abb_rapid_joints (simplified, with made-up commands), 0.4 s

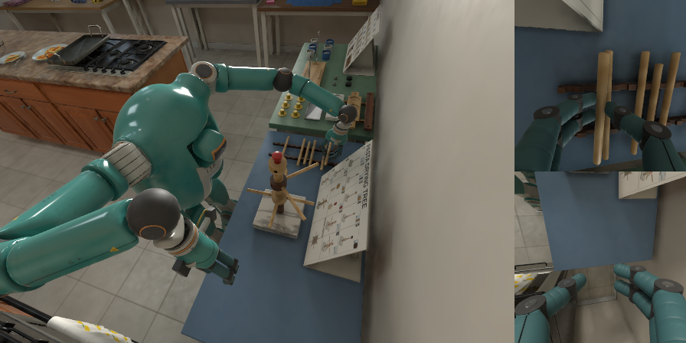R joints 133 109 -102 116 109 -92 33, 368 -401 380, 18 1 -98, 98 0 18, 34, tips 0 -26 146, 12 25 146, -12 25 147. L joints 75 48 -70 56 -89 86 -160, 543 303 54, -18 -4 -98, -98 3 18, 7, tips 0 13 145, 12 -11 147, -12 -11 147. Torso joints 478. Base. Camera 549 -512 902, -27 58 -77, 95 31 -10
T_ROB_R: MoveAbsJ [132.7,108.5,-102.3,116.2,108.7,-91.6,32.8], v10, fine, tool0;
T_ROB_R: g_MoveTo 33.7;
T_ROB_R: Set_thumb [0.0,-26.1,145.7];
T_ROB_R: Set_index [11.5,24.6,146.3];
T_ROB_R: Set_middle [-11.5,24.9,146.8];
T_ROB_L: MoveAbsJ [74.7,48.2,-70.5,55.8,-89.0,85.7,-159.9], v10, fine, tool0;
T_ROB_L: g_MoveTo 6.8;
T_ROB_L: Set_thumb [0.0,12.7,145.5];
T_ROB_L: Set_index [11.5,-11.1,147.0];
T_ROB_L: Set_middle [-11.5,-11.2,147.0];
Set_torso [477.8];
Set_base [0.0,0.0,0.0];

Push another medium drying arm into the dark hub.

T_ROB_R: g_MoveTo 33.3;
T_ROB_R: Set_thumb [0.0,-26.0,145.8];
T_ROB_R: Set_index [11.5,24.3,146.2];
T_ROB_R: Set_middle [-11.5,24.3,146.8];
T_ROB_L: MoveAbsJ [71.6,58.0,-65.5,83.4,-81.8,86.9,-153.5], v300, fine, tool0;
T_ROB_L: g_MoveTo 0.0;
T_ROB_L: Set_thumb [0.0,1.5,140.5];
T_ROB_L: Set_index [11.5,-2.0,143.3];
T_ROB_L: Set_middle [-11.5,-2.2,143.3];
